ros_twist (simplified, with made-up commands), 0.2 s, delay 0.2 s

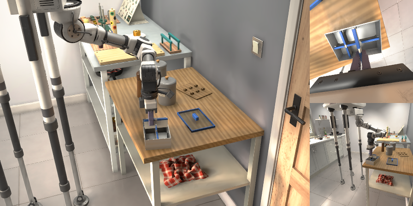R 542 -244 94, 0 0 -100, -5 -100 0, 6. Base. Camera 416 -1481 864, 10 87 -48, 99 -14 -4

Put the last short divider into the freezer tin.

twist: {linear: {x: -0.002, y: 0.000, z: -0.039}, angular: {x: 0.00, y: 0.00, z: 0.00}}
gripper: {position: 0.000}
cmd_vel: {linear: {x: 0.000, y: 0.000}, angular: {z: 0.00}}
